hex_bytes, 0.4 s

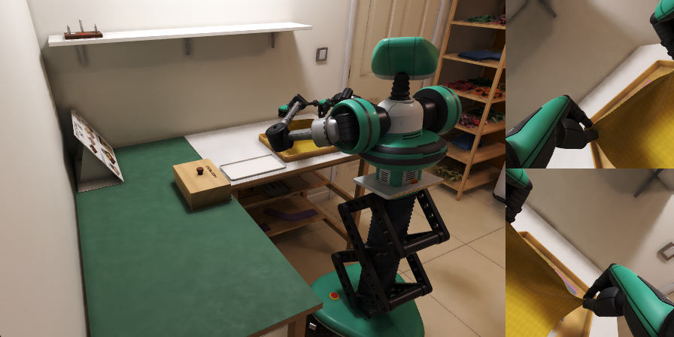R 377 663 1861, -13 96 26, -53 -29 80, 0, tips 13 40 125, 17 50 125, 6 45 63, -10 43 56, -22 41 51. L 180 659 1766, -13 96 25, 30 28 -91, 0, tips 16 -40 126, 17 -52 126, 6 -45 63, -10 -43 56, -22 -42 51. Base. Camera 815, 0 47 88, 100 0 0

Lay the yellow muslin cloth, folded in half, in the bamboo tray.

7E98869027E67EE7F7FF38008008008008008008008008008008008008008008007ED75B9188167EA808FFF800800800800800800800800800800800800800800800800800800
